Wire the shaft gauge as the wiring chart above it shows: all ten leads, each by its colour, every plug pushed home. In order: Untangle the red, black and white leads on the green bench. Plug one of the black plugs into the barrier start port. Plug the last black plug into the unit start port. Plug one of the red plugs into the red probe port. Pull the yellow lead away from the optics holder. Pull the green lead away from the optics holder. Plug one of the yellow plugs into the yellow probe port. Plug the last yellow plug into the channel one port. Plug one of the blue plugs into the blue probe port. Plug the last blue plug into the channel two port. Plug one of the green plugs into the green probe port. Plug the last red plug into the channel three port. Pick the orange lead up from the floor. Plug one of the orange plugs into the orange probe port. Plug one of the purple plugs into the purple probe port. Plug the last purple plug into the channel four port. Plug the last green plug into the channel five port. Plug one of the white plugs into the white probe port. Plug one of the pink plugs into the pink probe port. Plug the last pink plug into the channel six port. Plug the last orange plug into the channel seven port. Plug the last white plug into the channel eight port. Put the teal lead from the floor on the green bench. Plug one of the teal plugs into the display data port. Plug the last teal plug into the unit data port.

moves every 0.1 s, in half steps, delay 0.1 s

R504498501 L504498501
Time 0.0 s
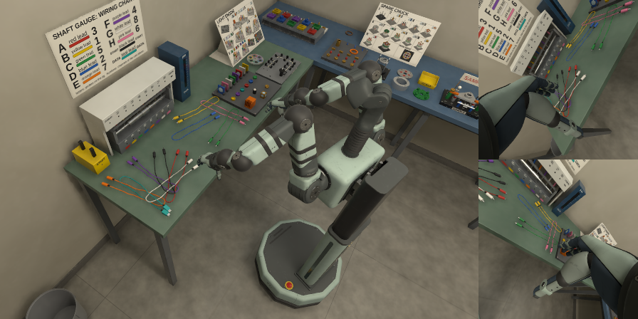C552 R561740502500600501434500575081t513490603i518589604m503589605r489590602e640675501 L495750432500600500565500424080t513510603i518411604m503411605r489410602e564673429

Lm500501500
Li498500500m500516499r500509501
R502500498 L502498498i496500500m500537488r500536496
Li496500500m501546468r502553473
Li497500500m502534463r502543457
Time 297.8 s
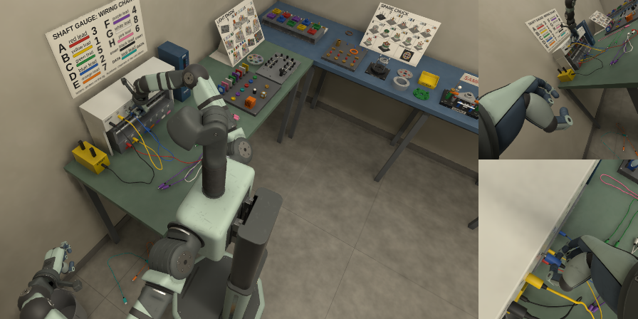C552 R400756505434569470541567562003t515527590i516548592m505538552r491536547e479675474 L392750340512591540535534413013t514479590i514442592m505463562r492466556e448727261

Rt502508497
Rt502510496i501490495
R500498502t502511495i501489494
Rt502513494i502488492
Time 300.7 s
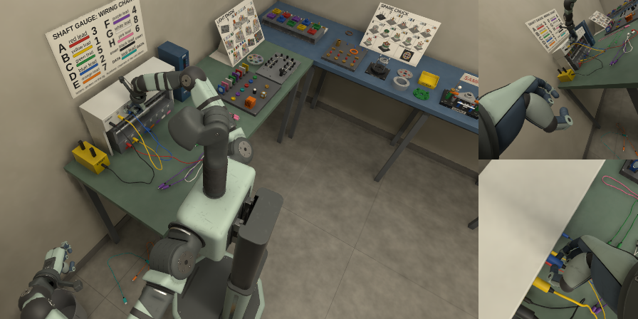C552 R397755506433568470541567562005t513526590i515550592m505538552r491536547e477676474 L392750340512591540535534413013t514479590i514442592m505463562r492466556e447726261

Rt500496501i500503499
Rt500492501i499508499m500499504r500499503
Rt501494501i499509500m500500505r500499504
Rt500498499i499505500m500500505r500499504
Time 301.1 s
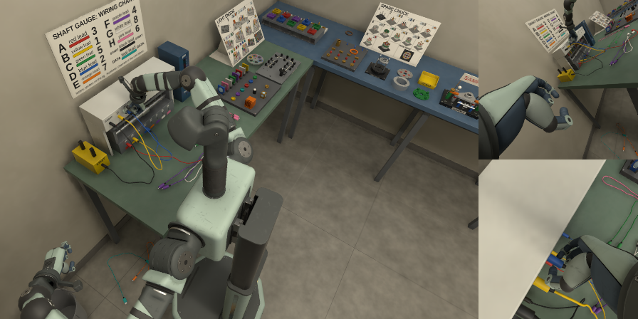C552 R397755506433568470541567562013t513520591i515556591m505537555r491535549e477676474 L392750340512591540535534413013t514479590i514442592m505463562r492466556e448727261

Rt501501499i500501500m500500505r500499505
Ri500499500m500499504
Rm500499504r500499503
Rt500501500
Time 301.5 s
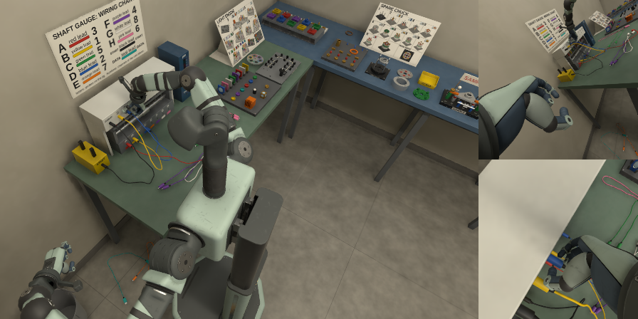C552 R397755506433568470541567562015t514520590i514558591m505537561r491534554e477676474 L392750340512591540535534413013t514479590i514442592m505463562r492466556e448727261

hold
R506498501
R511492504
R520484504
R533478500
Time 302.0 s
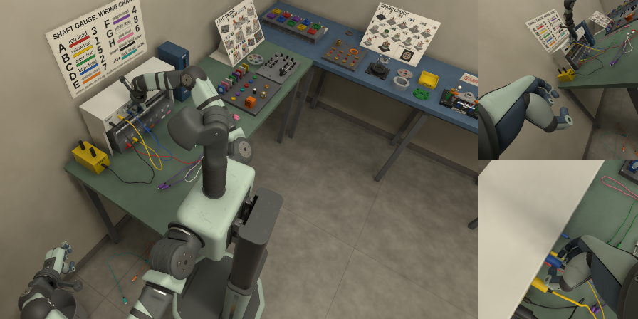C552 R399754507433568470541567562014t514521590i514558591m505536562r491533555e478675474 L392750340512591540535534413013t514479590i514442592m505463562r492466556e448727261

R544476492
R552478482502496500500
R553484478506490499500
R546494485511482498500
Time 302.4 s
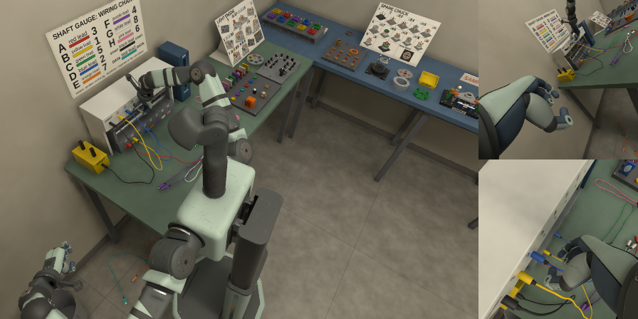C552 R408750504434569470539566565014t514521590i514558591m505536562r491533555e487668475 L393750340512591540535534413013t514479590i514442592m505463562r492466556e448727261

R532504492515476497500
R522510500517470497500
R519512506519466498500
R519512508520464500500
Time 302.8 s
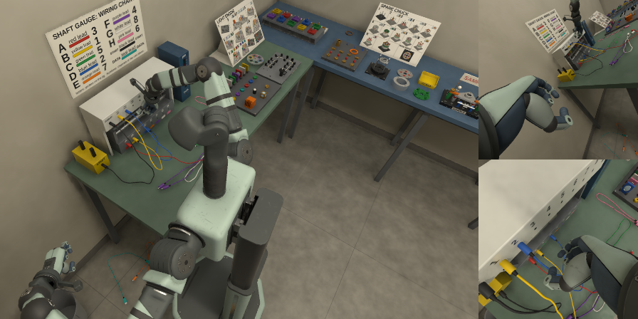C552 R414752503442574466525556579014t514521590i514558591m505536562r491533555e491666474 L392750340512591540535534413013t514479590i514442592m505463562r492466556e447726261

R519512508520466500500
R519510506520466502500
R521512506522466504500
R527518509521466506500
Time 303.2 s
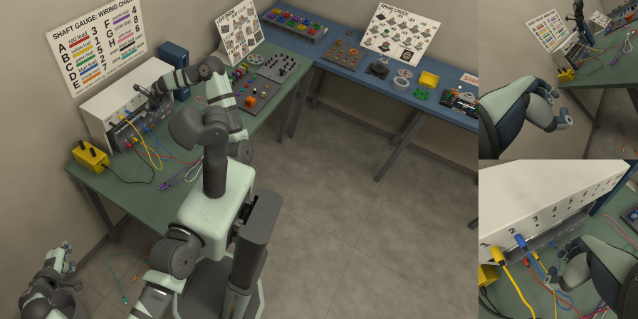C552 R417754504449578464506545589013t514521590i514558591m505536562r491533555e492665474 L392750340512591540535534413013t514479590i514442592m505463562r492466556e447727261

R538526514519466506500
R555540519517468507500
R571552524517468509500
R584562529517468509500
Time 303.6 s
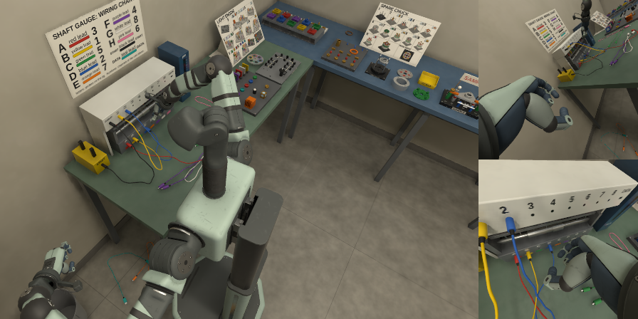C552 R427763508454581463480531593013t514521590i514558591m505536562r491533555e502668481 L392750340512591540535534413013t514479590i514442592m505463562r492466556e447727261

R588566529517470509500
R590568530514470511500
R590568530514470511500
R590566530514470511500
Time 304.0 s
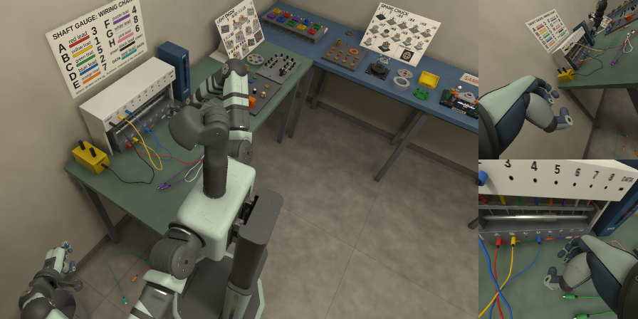C552 R443775514456582462460520590013t514521590i514558591m505536562r491533555e512676488 L392750340512591540535534413013t514479590i514442592m505463562r492466556e447726261

R590568530514470513500
R590568528513468515500
R585568525511470514500
R566566517510474512500
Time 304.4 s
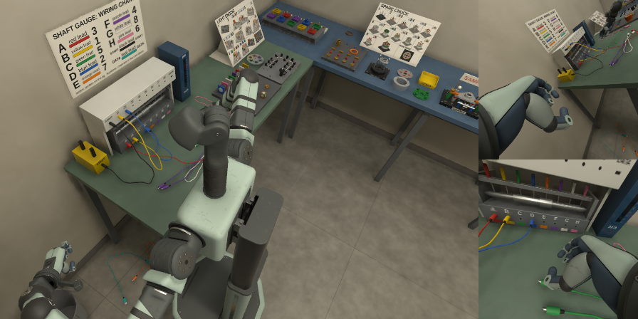C552 R461789521457581461440507580013t514521590i514558591m505536562r491533555e525690496 L392750340512591540535534413013t514479590i514442592m505463562r492466556e447726261

R545562509506480509500
R519548498
R503530493502496502500
R497512493
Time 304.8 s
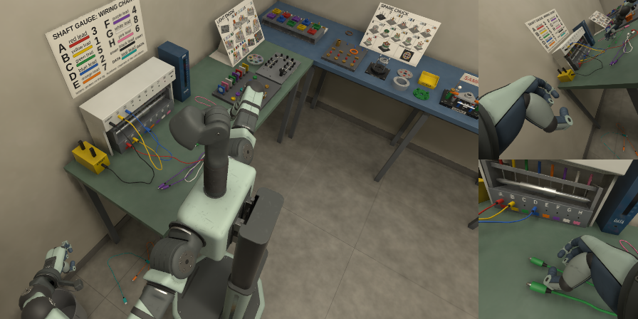C552 R468802522457580458431500572013t514521590i514558591m505536562r491533555e533707498 L393750341512591540535534413013t514479590i514442592m505463562r492466556e447726261

hold
hold
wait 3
R501498496
R499498496
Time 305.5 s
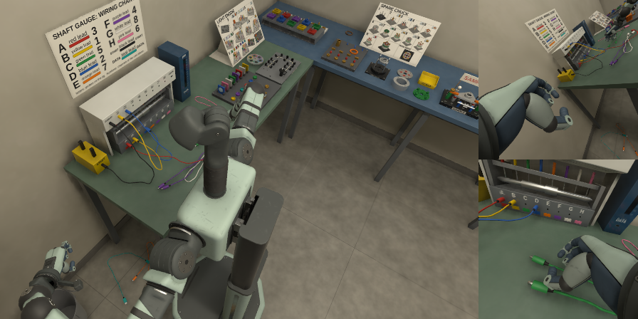C552 R468802522457580459431500572013t514521590i514558591m505536562r491533555e534707498 L392750340512591540535534413013t514479590i514442592m505463562r492466556e447726261

hold
hold
hold
R489506494
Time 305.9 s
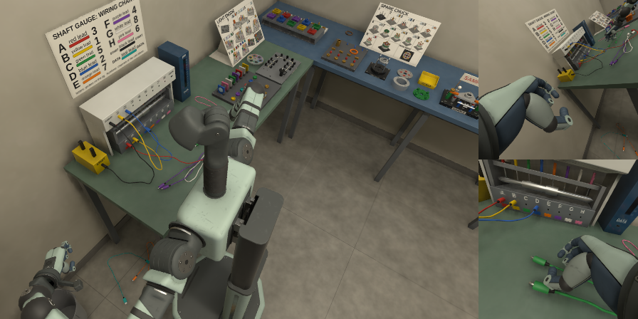C552 R468802521457580459431500572013t514521590i514558591m505536562r491533555e533707499 L392750340512591540535534413013t514479590i514442592m505463562r492466556e447726261

R474514487502498498500
R467522483503496496500
R467524483503496496500
R478526488e539556489
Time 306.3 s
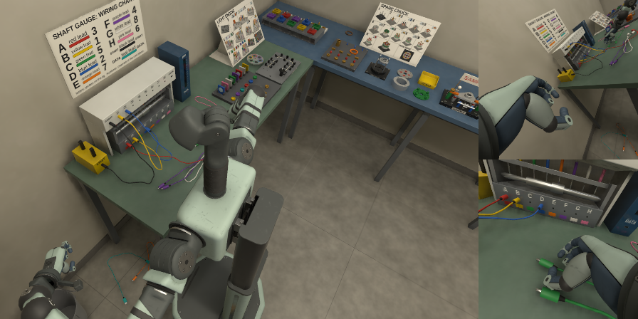C552 R462806519459581459430500571013t514521590i514558591m505536562r491533555e534711499 L392750340512591540535534413013t514479590i514442592m505463562r492466556e447726261

R491524492
R499520496
R501516496
R499508496
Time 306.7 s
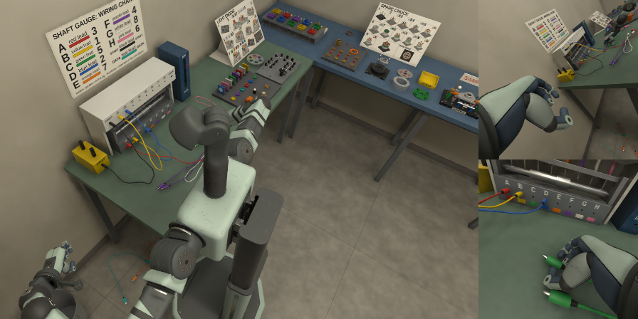C552 R460811518459581459429500571013t514521590i514558591m505536562r491533555e544725496 L393750340512591540535534413013t514479590i514442592m505463562r492466556e447726261

hold
Ri500500501
Rr501501501
hold
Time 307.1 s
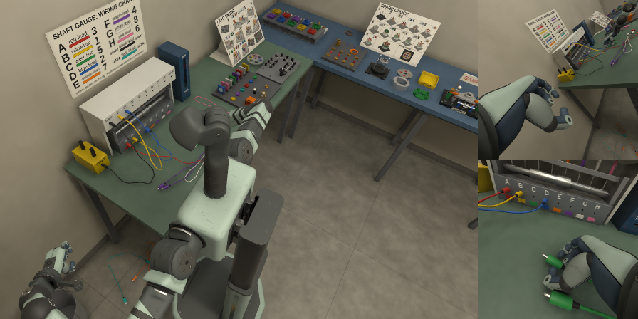C552 R459811517459582459429500571013t514521590i514557591m505536562r491533555e544726495 L392750340512591540535534413013t514479590i514442592m505463562r492466556e447726261

hold
R504502499t500504500i500497500r500500501
R504498499t500505500i500495500
R504496499
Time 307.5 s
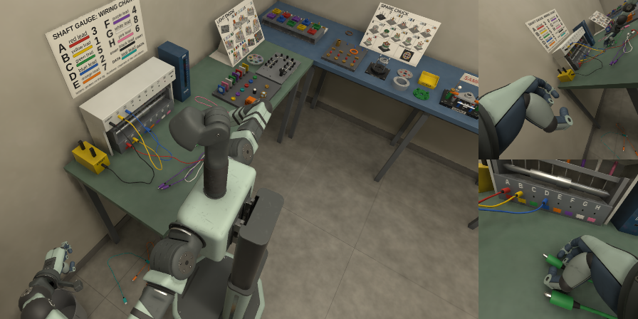C552 R459811517459582460429500571010t514523590i514556591m505536562r492534555e544725495 L392750340512591540535534413013t514479590i514442592m505463562r492466556e447726261

Ri500495500
Rt500502500i500495500
Ri500495500
Rt500499500i500499500
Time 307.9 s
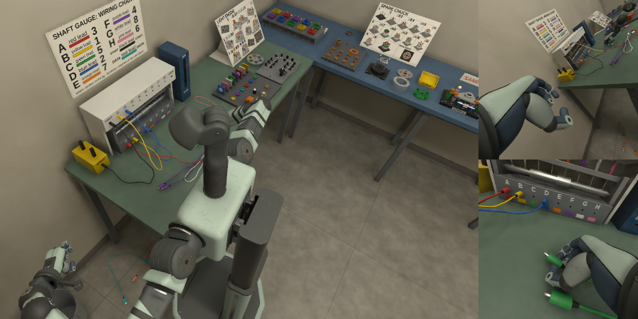C552 R460810517459582459429500571004t514526591i515550592m505536562r492534556e543723496 L393750340512591540535534413013t514479590i514442592m505463562r492466556e447726261

Rt501504498i501495497m500500499r500500498
R502490500t501509496i502491495m500500497
R500478500t501511495i502490494r500500497
R499466496i502490495m500500497
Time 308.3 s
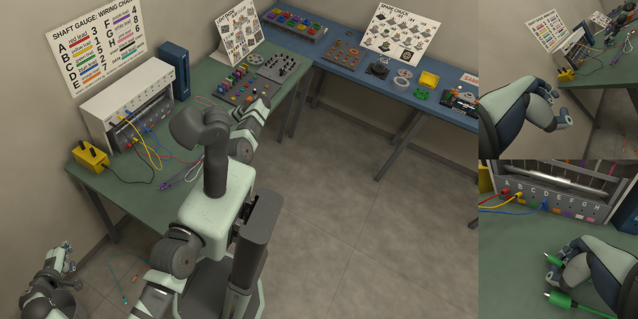C552 R460809518459582459429500571003t514527590i516548591m506536560r492534554e539718498 L393750340512591540535534413013t514479590i514442592m505463562r492466556e447726261

R499456496m500500497r500500498
R502462498r500500498
Rt502510496m500500497r500500498
hold
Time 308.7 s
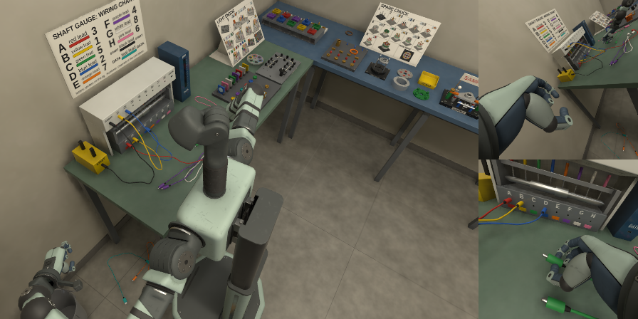C552 R460802517459582459429500571002t514528590i518548591m506536557r492534551e533708499 L392750340512591540535534413013t514479590i514442592m505463562r492466556e447726261

R502500500i500490495m500500497r500500498
Rt502511495r500500498
R500496498498504498500t502514493i500487492m500501498r500500498
R498490498495512495500t503515492i500486491r500501498
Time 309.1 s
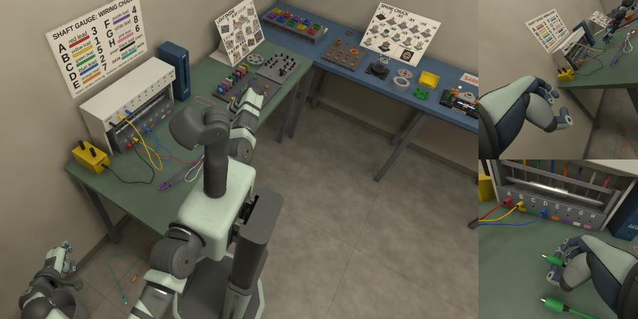C552 R460802517459582459430501571002t513528590i518547592m506537554r492534549e533708499 L393750341512591540535534413013t514479590i514442592m505463562r492466556e447726261

R494484497489520492500
R493480497486526489500
R493478497482530488500
R493474497482532488500r499501499
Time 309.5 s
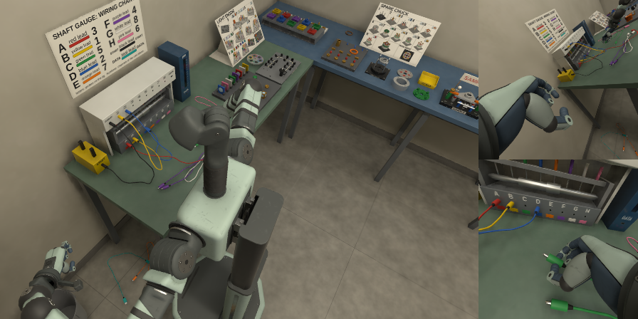C552 R458799517459581459441511580002t514528590i515548591m506537553r492535548e530703499 L392750340512591540535534413013t514479590i514442592m505463562r492466556e447726261

R493476497482532488500
R493476497480532490500
R493476497479534492500
R494476497479534492500
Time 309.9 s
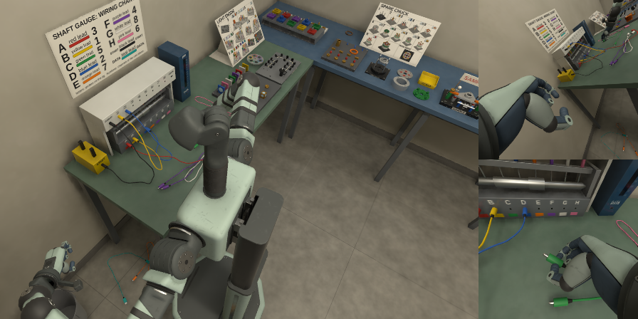C552 R456794516454578457466529589002t514528590i515548591m506537553r491536547e526694497 L392750340512591540535534413013t514479590i514442592m505463562r492466556e447726261

R493476495479532494500
R493478497478532496500
R489482494478532496500
R481488492478532498500
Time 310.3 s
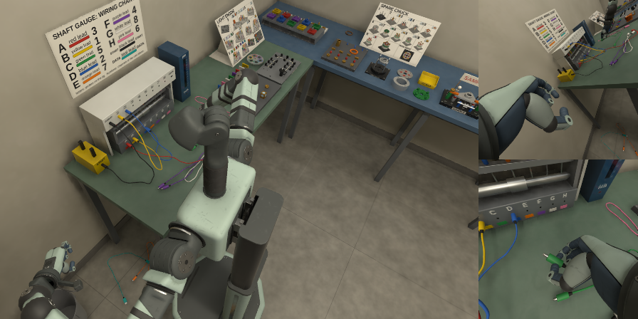C552 R454789515447573457488544589002t514528590i515548591m506537553r491536547e524690496 L392750340512591540535534413013t514479590i514442592m505463562r492466556e447726261

R469498490478532498500
R460510486478532500500
R454518483477532502500
R451520482477534502500
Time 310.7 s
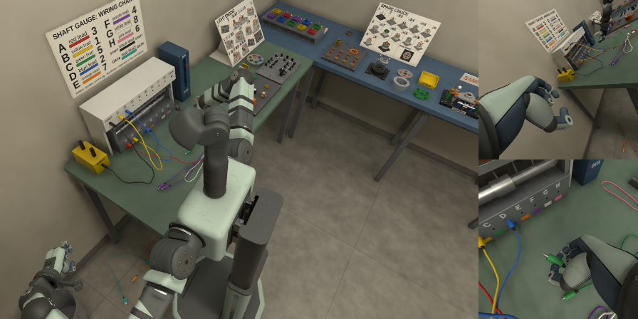C552 R447790513439568458506557582002t514528590i515548591m506537553r491536547e520691496 L392750340512591540535534413013t514479590i514442592m505463562r492466556e447726261

R449520482479534502500
R449520482479532504500
R451520482478532506500
R451520482478532508500
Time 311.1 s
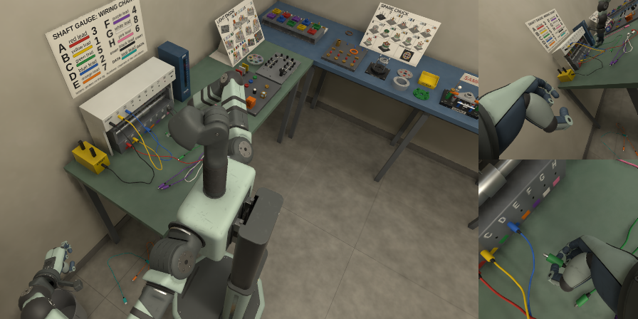C552 R434795509427559465525570567002t514528589i515548591m506537553r491536547e508697498 L392750340512591540535534413013t514479590i514442592m505463562r492466556e447726261

R451520480480534510500
R449520480480534510500
R448518484482530509500
R449518490484526509500
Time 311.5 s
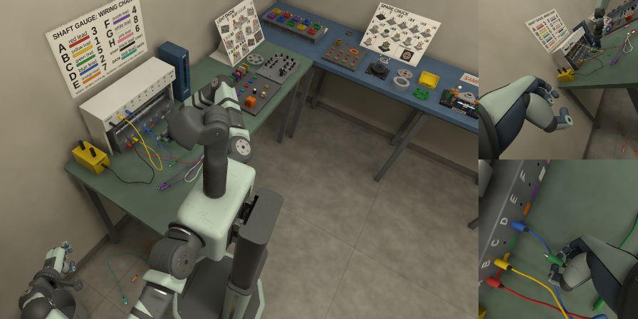C552 R423799506417550475533581549002t514528589i515548591m506537553r491536547e499702497 L392750340512591540535534413013t514479590i514442592m505463562r492466556e447727261

R451516503488520508500
R452514515495512505500
R457510520
R466508520
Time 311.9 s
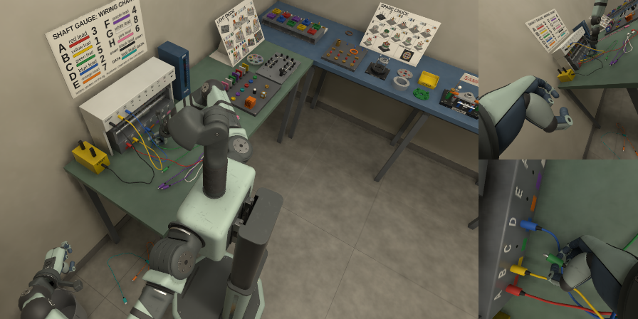C552 R412802508413545480535584541002t514528589i515548591m506537553r491536547e491707495 L392750340512591540535534413013t514479590i514442592m505463562r492466556e447727261

R481504513500500500500
R495500505
hold
hold
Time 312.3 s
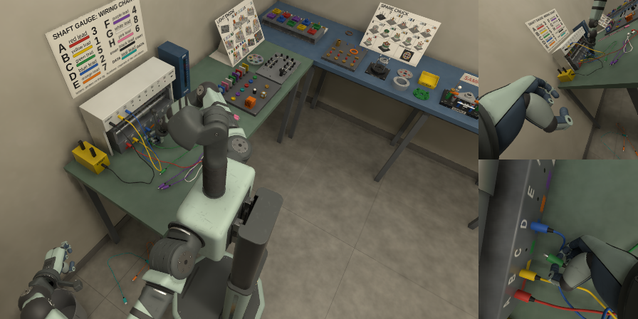C552 R410803509413545480535584541002t514528589i515548591m506537553r491536547e488708495 L392750340512591540535534413013t514479590i514442592m505463562r492466556e447727261

hold
hold
hold
R502498502
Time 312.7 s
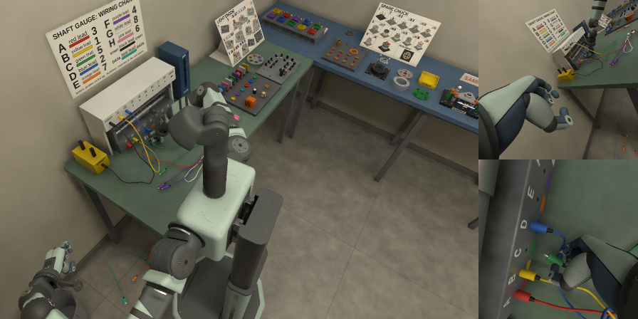C552 R410803509413545480535584541002t514528589i515548591m506537553r491536547e488708495 L392750340512591540535534413013t514479590i514442592m505463562r492466556e447727261

hold
hold
hold
hold
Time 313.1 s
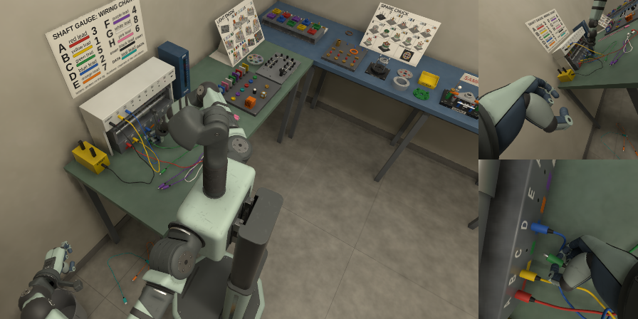C552 R410803510413545480535584541002t514528589i515548591m506537553r491536547e488708495 L392750340512591540535534413013t514479590i514442592m505463562r492466556e447727261

hold
R504500499507500497500
R507500497514502492500
R509500496521502488500
R509502494525502485500
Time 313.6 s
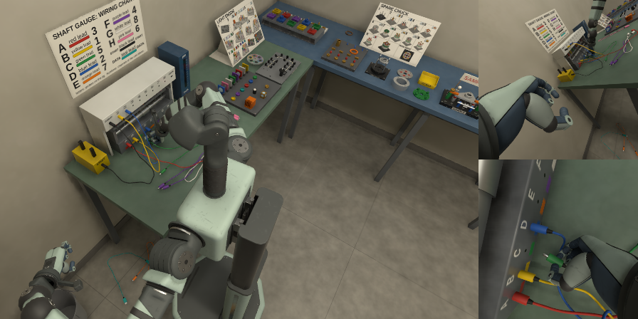C552 R411803509415551485539579547002t514528589i515548591m506537553r491536547e486706493 L392750340512591540535534413013t514479590i514442592m505463562r492466556e447727261

R507500495527502485500
R503500496525502487500
R496500501518502489500
R491502506
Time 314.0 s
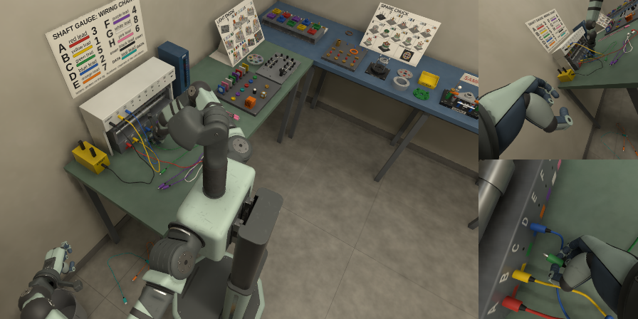C552 R411804509420560496547566559002t514528589i515548591m506537553r491536547e479704489 L392750340512591540535534413013t514479590i514442592m505463562r492466556e447727261

R491500506502500498500
hold
hold
hold
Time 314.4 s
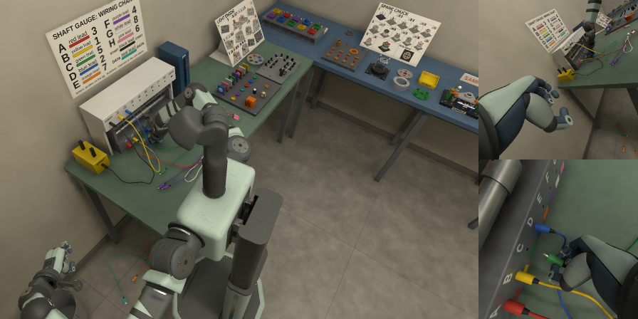C552 R410804510421561497547565560002t514528589i515547591m506537553r491536547e477705488 L392750340512591540535534413013t514479590i514442592m505463562r492466556e447727261

R483496513502496498500
R467496522505494497500
R469496521
R481498513502498500500
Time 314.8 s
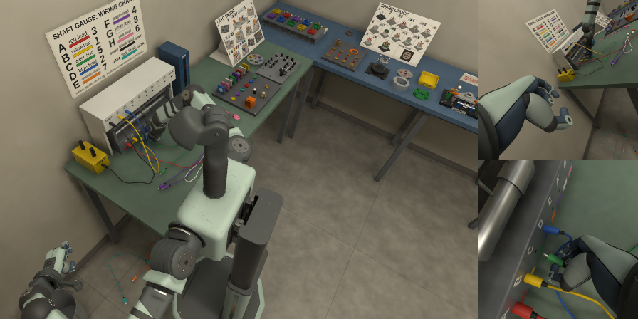C552 R405804513422562496547563562002t514528589i515548591m506537553r491536547e474707486 L392750340512591540535534413013t514479590i514442592m505463562r492466556e447727261

R490498510
R495496507
R497496504
hold
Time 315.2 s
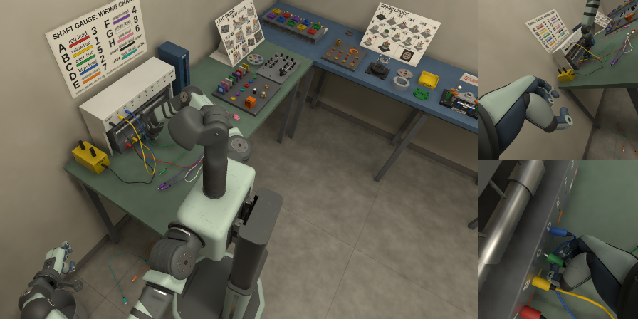C552 R403803514422562496546563563002t514528589i515548591m506537553r491536547e473707485 L392750340512591540535534413013t514479590i514442592m505463562r492466556e447727261

hold
hold
hold
R503494505t502516492i503485490
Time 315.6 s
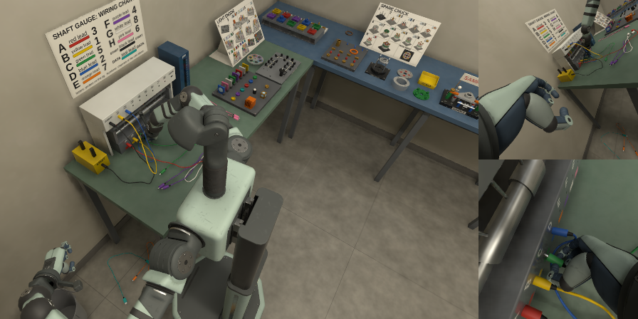C552 R403803514422562496546563563002t514528589i515548591m506537553r491536547e473707485 L392750340512591540535534413013t514479590i514442592m505463562r492466556e447727261

R503490507t503517492i504484490
R502486509t503517491
R502486511
R498486512
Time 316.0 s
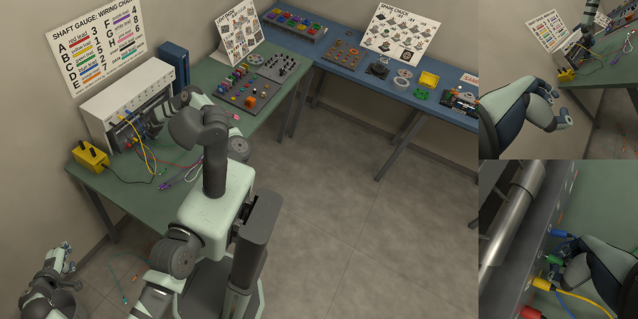C552 R404802515422562495546563563001t513529589i515548592m506537553r491536546e474707486 L392750340512591540535534413013t514479590i514442592m505463562r492466556e447727261

R492488511
R486488511i504483488
R479488512
R479488512
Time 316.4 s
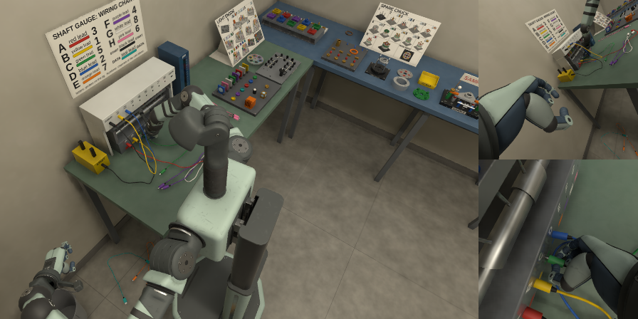C552 R403802515422563495547562562001t511529589i515548592m506537553r491536546e473707485 L393750340512591540535534413013t514479590i514442592m505463562r492466556e447726261

R479486512
R479486512
hold
hold
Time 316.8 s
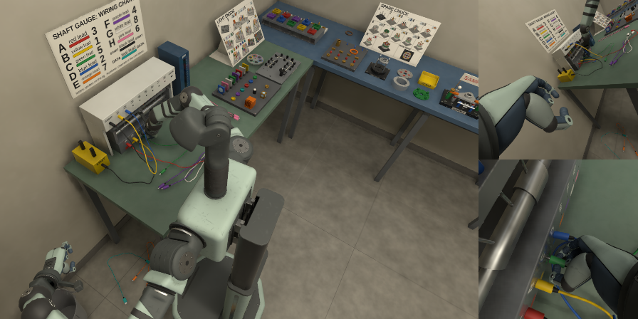C552 R403802516423563495547562562001t511530588i515548592m506538553r491536546e472708485 L393750340512591540535534413013t514479590i514442592m505463562r492466556e447726261

hold
R484488511
R488488510
R490490510
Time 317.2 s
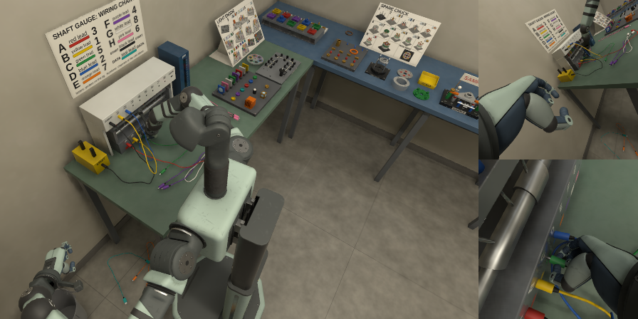C552 R403802516423563495547562562001t510530588i515548592m506538553r491536546e472708485 L393750340512591540535534413013t514479590i514442592m505463562r492466556e447726261

R490490510
hold
hold
R492490509
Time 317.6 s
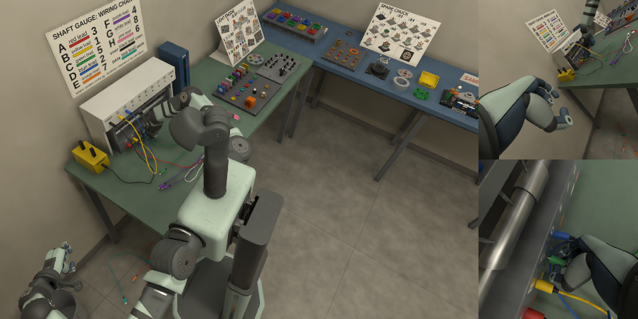C552 R403802516422563495547562563001t510530588i515548592m506538553r491536547e473707485 L393750340512591540535534413013t514479590i514442592m505463562r492466556e447726261

Rt506511495i503487492m500500501r500500502
R492490509t504501500i500499497m500500505r501498505
Rt504493502i499508499r501499506
Rt503491502i499509499m500499505r500499505
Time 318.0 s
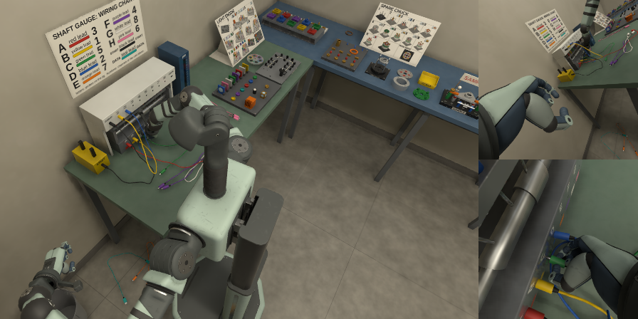C552 R402801516422562496546563563004t513527590i515551591m506537557r492534551e473707485 L392750340512591540535534413013t514479590i514442592m505463562r492466556e447726261

Rt502491502i499508500m500500506r500499505
Rt500496500i499506500m500500505
Rt500499500m500500503
Rt500501499i500503500
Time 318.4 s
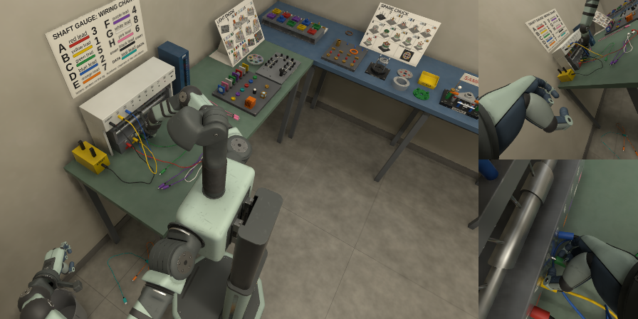C552 R401801516421562496546563563015t514520591i514559591m506537562r492533555e472707485 L392750340512591540535534413013t514479590i514442592m505463562r492466556e448727261

Rt500501500
hold
Ri500501501
hold
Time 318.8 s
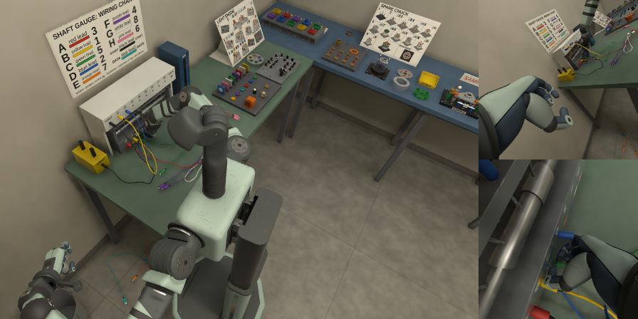C552 R401801516421562496546563563015t514521591i514560591m506537563r492533556e472707485 L392750340512591540535534413013t514479590i514442592m505463562r492466556e448727261

R510500502i500500501
R513500498500498500500
R517502495502496500500
R518504491502496502500i500499500
